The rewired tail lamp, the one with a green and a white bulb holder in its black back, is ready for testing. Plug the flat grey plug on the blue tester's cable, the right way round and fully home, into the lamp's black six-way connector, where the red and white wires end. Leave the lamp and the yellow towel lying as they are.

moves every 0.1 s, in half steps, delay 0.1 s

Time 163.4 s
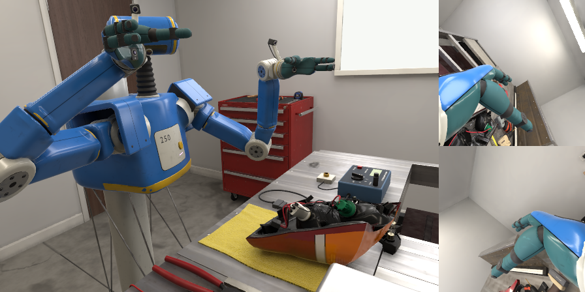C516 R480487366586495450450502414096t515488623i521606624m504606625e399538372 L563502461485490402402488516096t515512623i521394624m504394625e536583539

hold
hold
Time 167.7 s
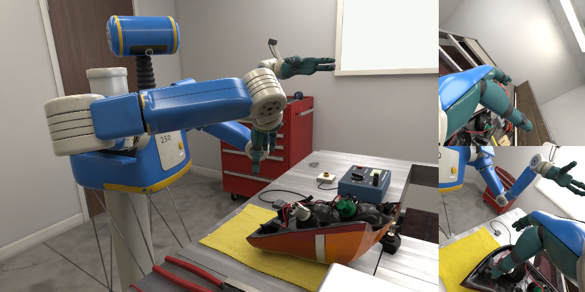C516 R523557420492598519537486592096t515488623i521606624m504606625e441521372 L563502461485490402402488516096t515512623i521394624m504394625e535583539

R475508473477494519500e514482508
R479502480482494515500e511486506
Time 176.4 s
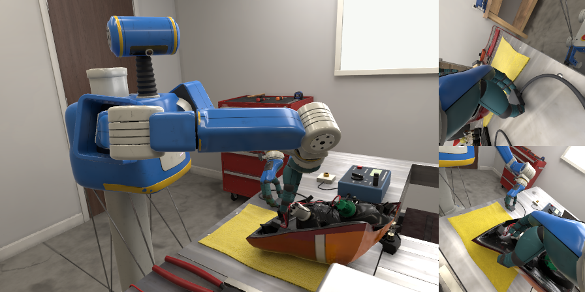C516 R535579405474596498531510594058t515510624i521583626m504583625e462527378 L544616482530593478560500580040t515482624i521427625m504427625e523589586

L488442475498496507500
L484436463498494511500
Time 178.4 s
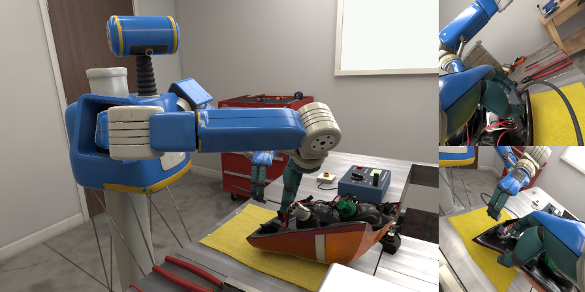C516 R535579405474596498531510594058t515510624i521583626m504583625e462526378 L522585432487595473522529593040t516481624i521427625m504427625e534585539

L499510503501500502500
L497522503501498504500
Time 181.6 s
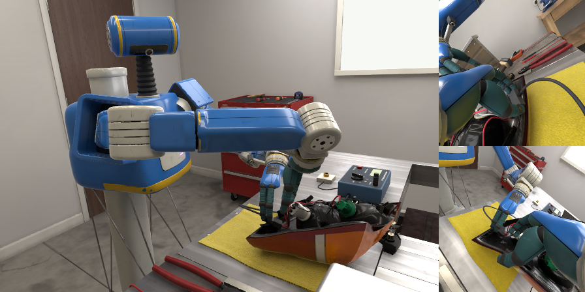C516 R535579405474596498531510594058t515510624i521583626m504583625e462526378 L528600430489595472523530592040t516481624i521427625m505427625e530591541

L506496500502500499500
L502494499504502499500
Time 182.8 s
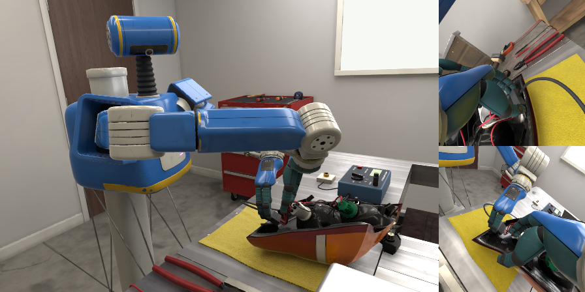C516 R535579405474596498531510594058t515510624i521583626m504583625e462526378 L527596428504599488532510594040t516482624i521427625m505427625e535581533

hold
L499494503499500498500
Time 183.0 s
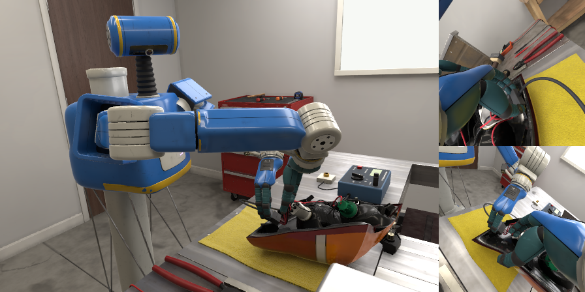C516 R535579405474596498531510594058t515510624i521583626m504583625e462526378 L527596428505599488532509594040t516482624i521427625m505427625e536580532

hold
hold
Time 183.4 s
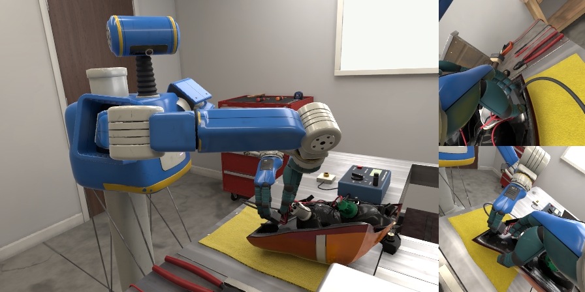C516 R535579405474596498531510594058t515510624i521583626m504583625e462526378 L527596428505599488532509594040t516482624i521427625m505427625e536580532

hold
R498498518
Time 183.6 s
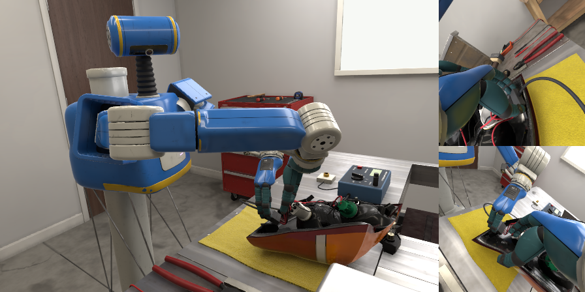C516 R535579405474596498531510594058t515510624i521583626m504583625e462526378 L527596428505599488532509594040t516482624i521427625m505427625e536580532

R498498535501500502500
R501500547501500504500
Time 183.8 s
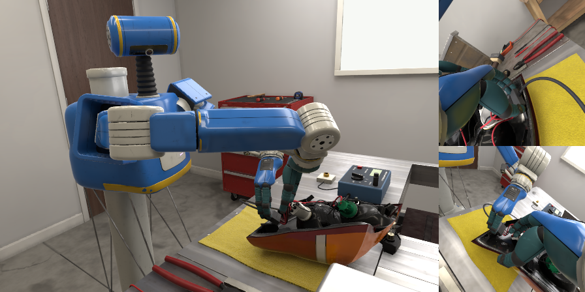C516 R535579407473596499531510594058t515510624i521583626m504583625e462526378 L527596428505599488532509594040t516482624i521427625m505427625e536580532

R501502553502500506500
R500510556502500506500
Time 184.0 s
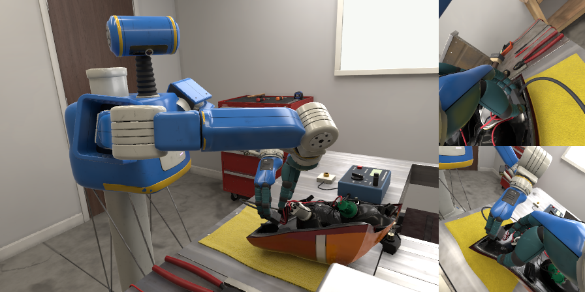C516 R535579412472596499531510595058t515510624i521583626m504583625e463526379 L527596428505599488532509594040t516482624i521427625m505427625e536580532

R499518554502500506500
R499526548501500504500 L499496503
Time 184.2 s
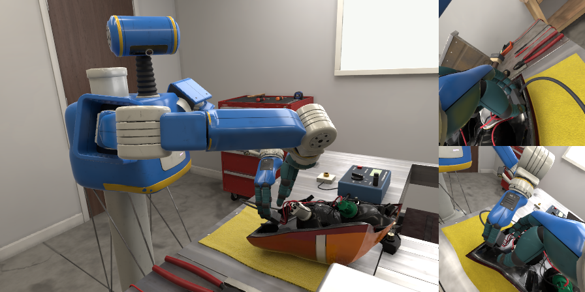C516 R535581418470595500531510595058t515510624i521583626m504583625e465527380 L527596428505599488532509594040t516482624i521427625m505427625e536580532

R495534538
R496540527501500502500
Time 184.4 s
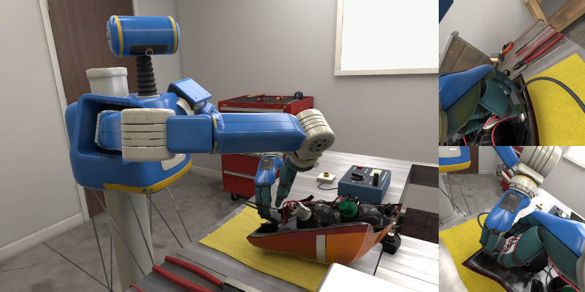C516 R535584422468595500530510595058t515510624i521583626m504583625e467528380 L527596428505599488532509594040t516482624i521427625m505427625e536580532

R494544517
R494542511
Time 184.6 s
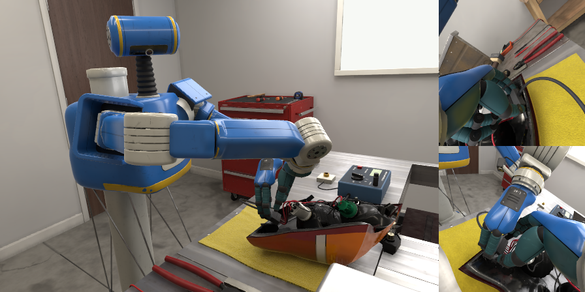C516 R534589425468595500530510595058t515510624i521583626m504583625e467530381 L527596428505599488532509594040t516482624i521427625m505427625e536580532

R493538509t500501500
R492532507i500499499m500499500
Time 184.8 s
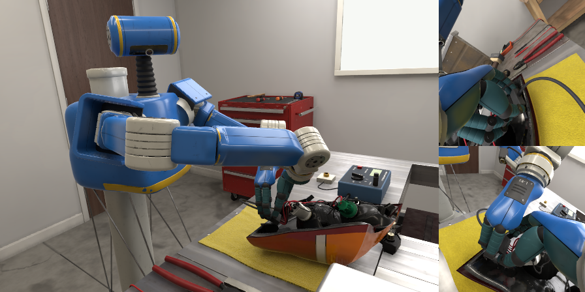C516 R534594425467595501530510595058t515510624i521583626m504583625e468532380 L527596428505599488532509594040t516482624i521427625m505427625e536580532

R493524505
R495516504
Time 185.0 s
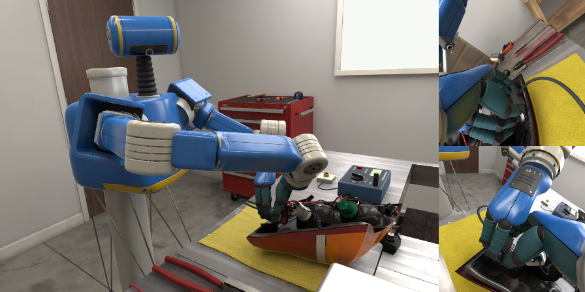C516 R533598426467595501530510595057t515511624i521583625m504583625e468534380 L527596428505599488532509594040t516482624i521427625m505427625e536580532

R497510503
R499504503
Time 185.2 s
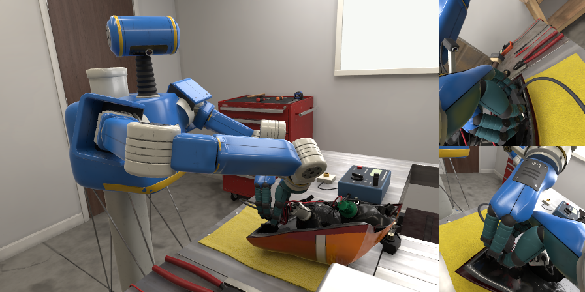C516 R533600426467595501530510595057t515511624i521582625m504582625e467535380 L527596428505599488532509594040t516482624i521427625m505427625e536580532

Re503494503
hold
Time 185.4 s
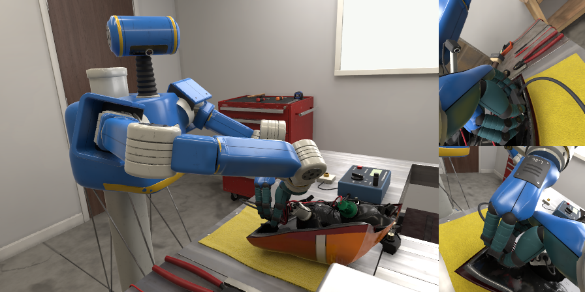C516 R533600426468595501530510595057t515511624i521582625m504582625e467535380 L527596428505599488532509594040t516482624i521427625m505427625e536580532

Rt500506500i500494500m500494500
Rt500512500i500488500m500488500
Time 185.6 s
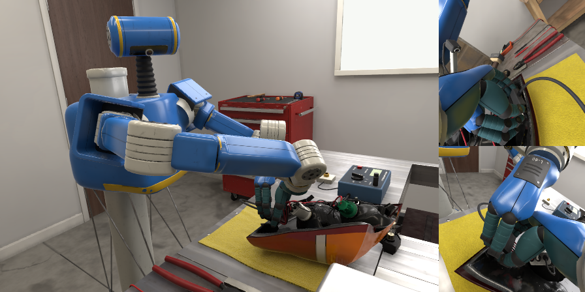C516 R533600426468595501530510595056t515511624i521582625m504582625e468534380 L527596428505599488532509594040t516482624i521427625m505427625e536580532

Rt500512500 Lt501468490
Rt500505499i500498500m500500499
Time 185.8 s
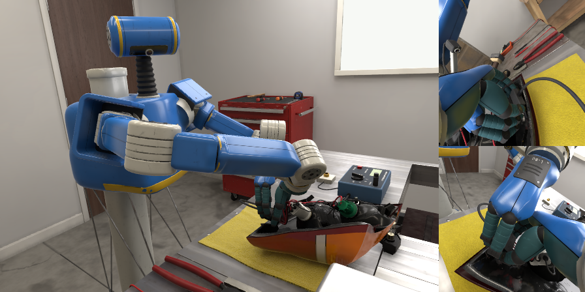C516 R533600426468595501530510595043t515518624i521575625m504575626e468534380 L527596428505599488533510594040t516481624i521427625m505427625e536580532

Rt501512498i500494499m500499499
Rt502523494i500487497m500495497
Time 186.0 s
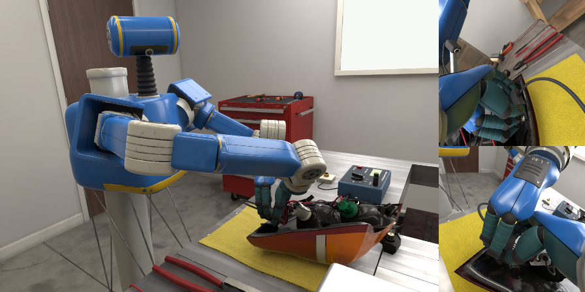C516 R533600426468595501530510595044t515518624i521576625m504576625e468534380 L527596428505599488533509594040t515481624i521427625m505427625e536580532

Rt502523494i500484497m500492498
Rt502526493i499481496m500489497
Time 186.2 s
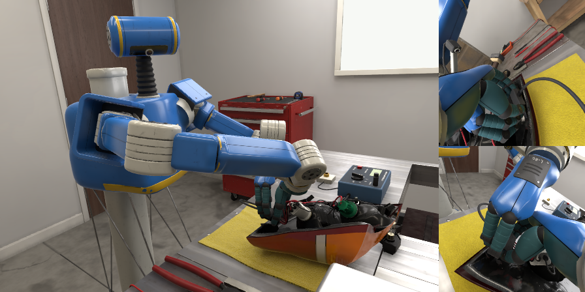C516 R533600426468595501530510595041t516521624i521576625m504576625e468534380 L527596428505599488532509594040t515481624i521427625m505427625e536580532

Rm500489498
Ri499481496
hold
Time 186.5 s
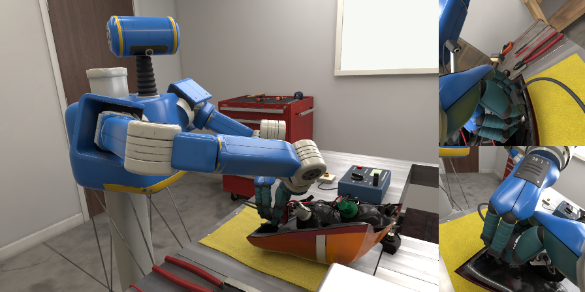C516 R533600426468595501530510595041t515520624i521575625m504576625e468534380 L527596428505599488532510594040t515481624i521427625m505427625e536580532

hold
R497496503499500496500 L501496502
R495496504497498493500
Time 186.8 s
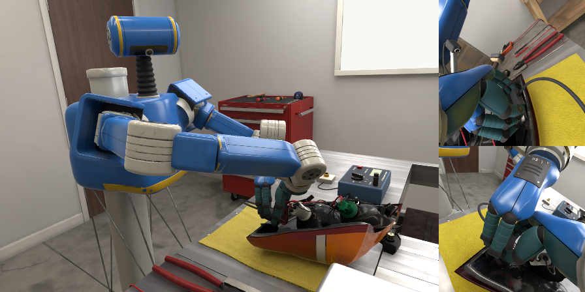C516 R533600426468595501530510595041t515520624i521575625m504575625e468534380 L527596428505599488532510594040t515481624i521427625m505427625e536580532

R494494502497498493500 L503498501
R493494505497500493500 L504498500
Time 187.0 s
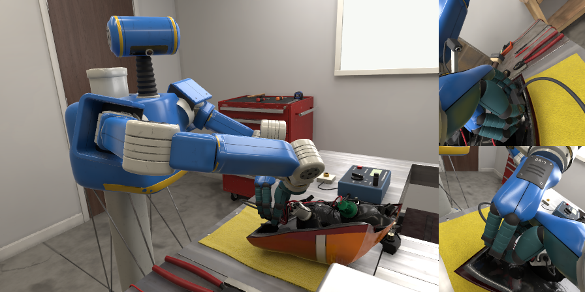C516 R533600426471596499530510595041t515520624i521575625m504575625e466534380 L527596428505599488533509594040t516481624i521427625m505427625e536580532

R493494505497500493500
R493494505 L505498502
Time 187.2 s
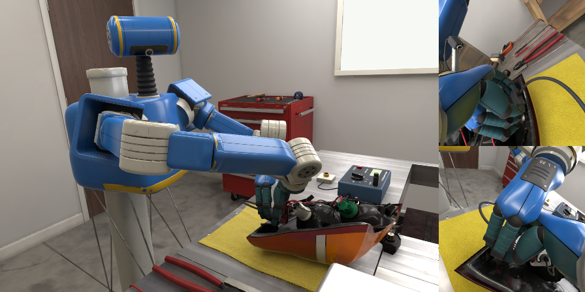C516 R533600426473596499530510595041t514520624i521575625m504576625e465533379 L527596428505599488533510594040t516481624i521427625m505427625e536580532

hold
R495494504 L507500502
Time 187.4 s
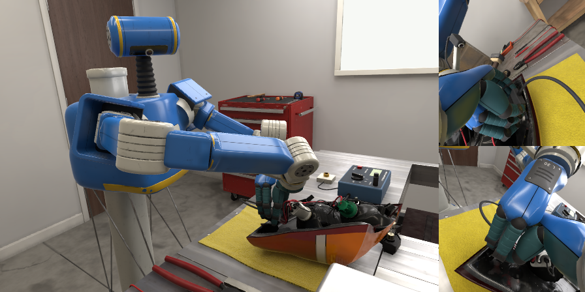C516 R532600426475597498531510595041t513520624i520575625m504576626e465533379 L527596428505599488533510594040t517481624i521427625m505427625e536580532

hold
hold
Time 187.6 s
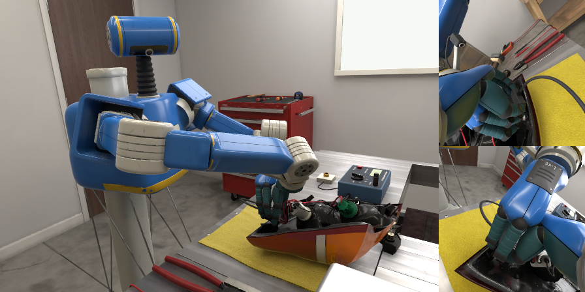C516 R532600426475597498531510595041t513520624i520575625m504576626e464533379 L527596428505599488533510594040t517481624i522426625m505427625e536579532

Rt506526493
R494494507 L502498506
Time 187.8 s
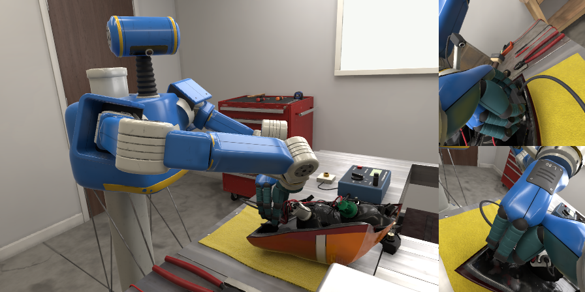C516 R532600426475597498531510595041t513520624i520575625m504576626e464533379 L527596428505599488533510594040t518481624i522426625m505427625e536579532

L498496507t498468491m500514495
L496496506
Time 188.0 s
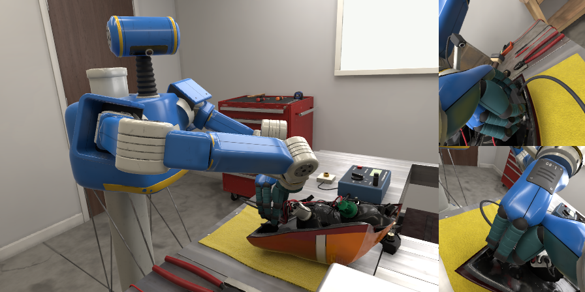C516 R532600426475597498531510595041t513520624i520575625m504576626e464533379 L527595428505599488533510594040t518481624i522426625m505427625e536579532

L494494507
L496494506
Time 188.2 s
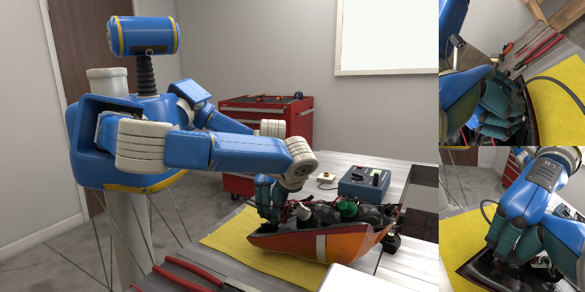C516 R532600426475597498530510595041t515520624i521575625m504576626e464533379 L527595428505599488533510594040t516481624i522427625m505427625e536580532

L495494504
hold
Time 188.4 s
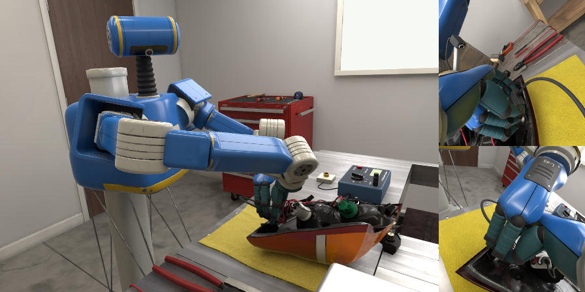C516 R532600427475597498530510595041t516520624i521575625m504575626e464533379 L526595429505599488532510594040t515482624i522427625m505427625e536580532

L495494504
hold
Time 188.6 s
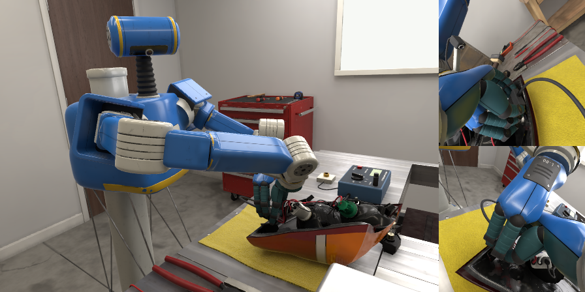C516 R532600427474597498530510595041t516520624i521575625m504575625e464533379 L526595429505599488532509594040t515482624i521427625m505427625e536580532

R498498501499500498500
hold
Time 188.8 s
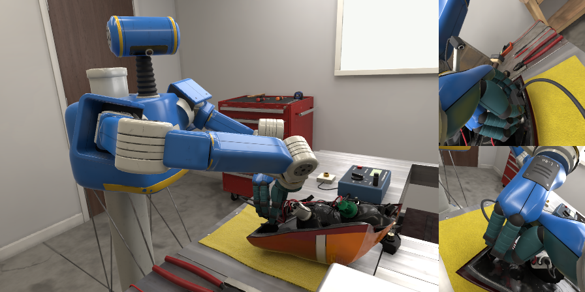C516 R532600427474597498530510595040t517520624i521575625m504575625e464533379 L526595429505599488532509594040t514482624i521427625m505427625e536580532

Lt503467490
Rt501520495i500486497m500493498
Rt500507499i500495499m500498499
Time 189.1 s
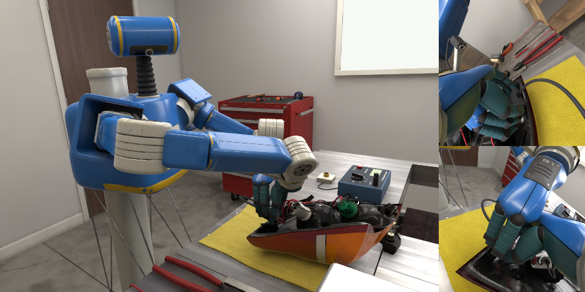C516 R532600426475597498530510595041t517520624i521575625m504575625e464533378 L526595429505599488532510594040t514482624i521427625m505427625e536580532

Rt500499500i500501500m500501500
R499496503t500497500i500503500m500503500
Rt500495500i500505500m500505500
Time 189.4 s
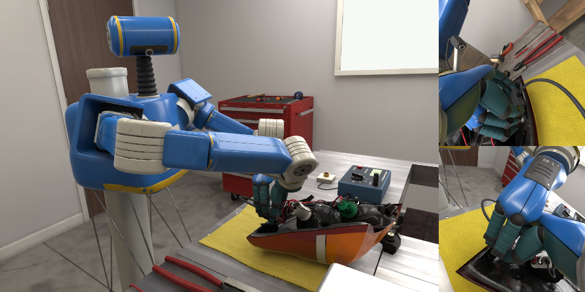C516 R532600426475597498530510595043t517519624i521576625m504576625e464533378 L526595429505599488532510594040t514482624i521427625m505427625e536580532

Rt499491500i500508500m500508500
Rt498493500i500506500m500505500
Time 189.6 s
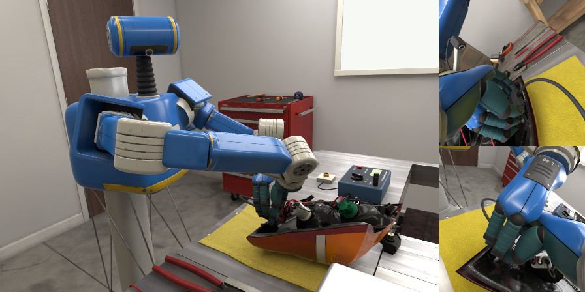C516 R532600426475597498530510595047t517517624i521578625m504578625e464533378 L526595429505599488533510594039t514482624i522427625m505428625e536580532

Rt498496500i500502500m500502500
Rt499500500i500499500 Lt504467490i498520495m500511496
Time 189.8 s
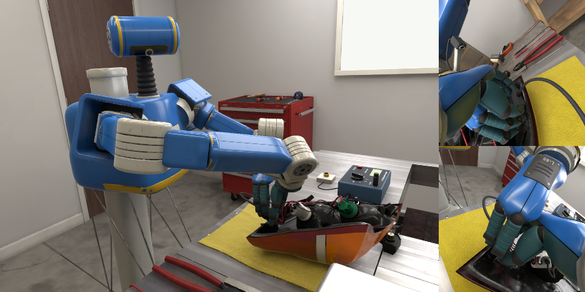C516 R532600426475597498530510595057t516511624i521583625m504583625e464533378 L526595429505599488532509594039t514482624i522427625m505429625e536580532

R501488502
R503476501t499500500
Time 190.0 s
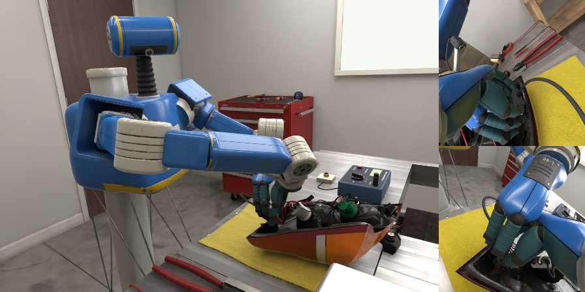C516 R532600426475597498530510595058t515510624i521583625m504583625e464532378 L526595429506599488532509594039t515481624i522427625m505429625e536580532

R504466500t500499500
R504458499i500501500m500501500
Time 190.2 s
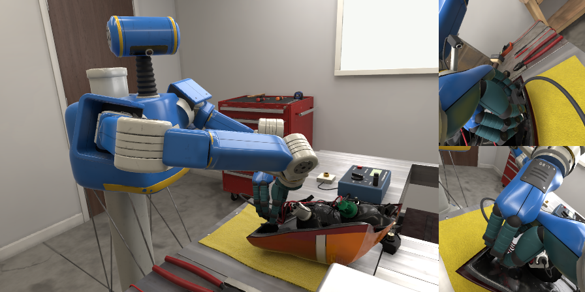C516 R532597426475597498530510595057t515511624i521583625m504583625e464532378 L526595429506599488532509594039t516481624i521426626m504429624e536580532

R504448494
R502440489 L499498503
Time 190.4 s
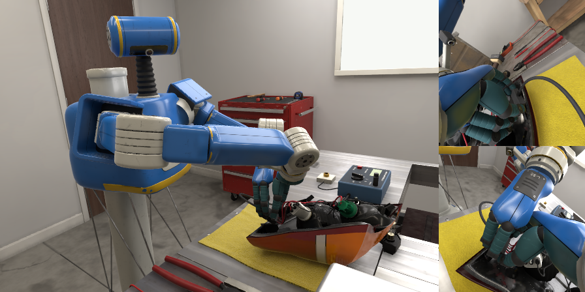C516 R533594426475597498530510595058t515510624i521583625m504583625e464530379 L526595429506599488532509594039t516481624i521426626m504429624e536580532

R497436480 L501500504496498501500
R488434470 L502504506491496504500
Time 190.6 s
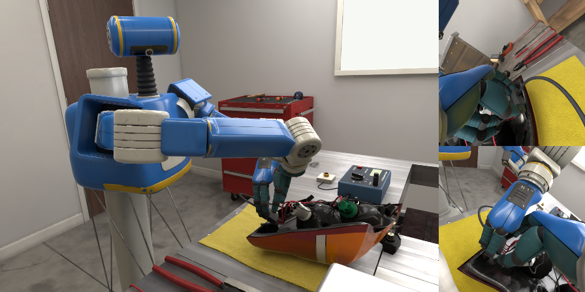C516 R533588424475597498530510595059t515510624i521583625m504584625e463528379 L526595429506599488532509594039t516481624i520426626m504429624e536580532

R480436460 L503508507486496503500
R476440454 L503510507484494504500
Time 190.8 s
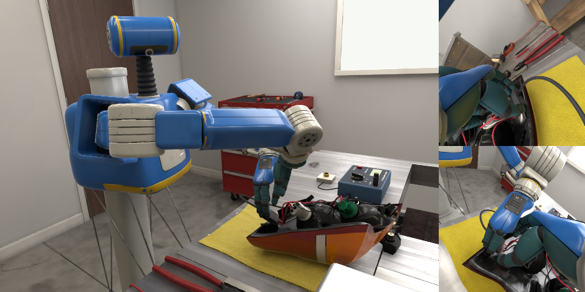C516 R532581421475597498531510595059t515510624i521583625m504584625e461525378 L526596429504599485531513594039t516481624i521426626m504429624e535581534

R472448451 L503512507482494505500
R471458451 L504512509484494504500
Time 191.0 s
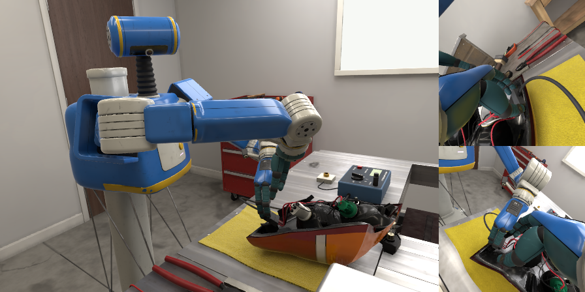C516 R530575416476597498531510595059t515510624i521583625m504584625e458523377 L526597429503598480529518594039t516481624i521426626m504429624e534585537

R473466459 L503510507486494503500
R479472467 L502508506489496504500t501468491
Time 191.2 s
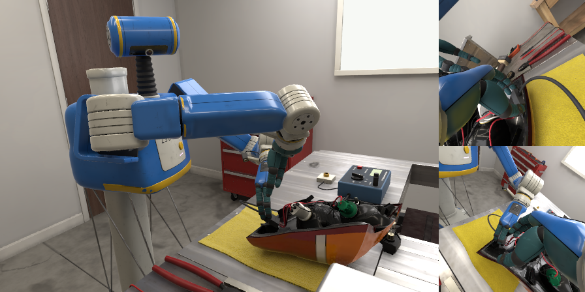C516 R527570410475597498531510595059t515510624i521583625m504584625e454521376 L527599430502597474527524593039t516481624i521426626m504429624e532588540

R486484482 L502504506494498502500
hold
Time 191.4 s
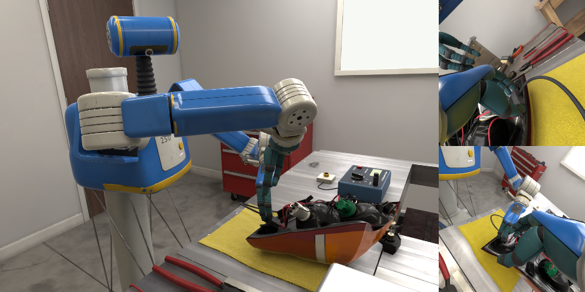C516 R525567406475597498531509595059t515510624i521583625m504584625e452520375 L527600430501595470524529593039t516481624i521426626m504429624e531591543

hold
hold
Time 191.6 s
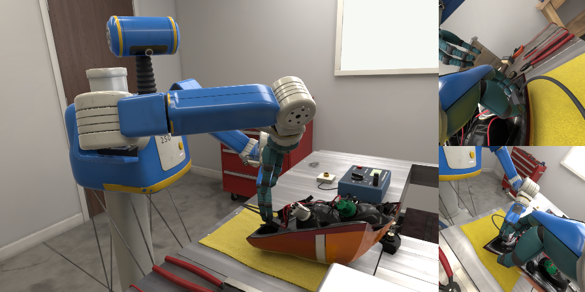C516 R524567405475597498530510595059t515510624i521583625m504584625e451520375 L528600430502595469524529592039t515481624i521426626m504429624e531591543

R499496503
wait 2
R500496504
hold
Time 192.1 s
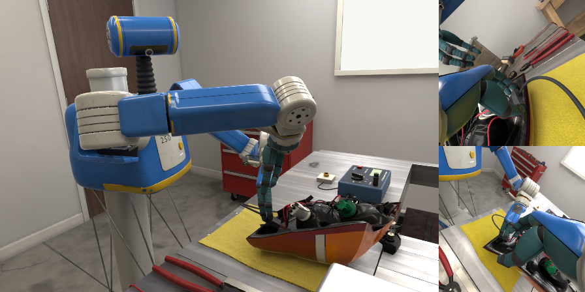C516 R524567405475597498530510595059t515510624i521583625m504584625e451520375 L528600430502595469524529593039t515481624i521427626m504429624e531591543

hold
hold
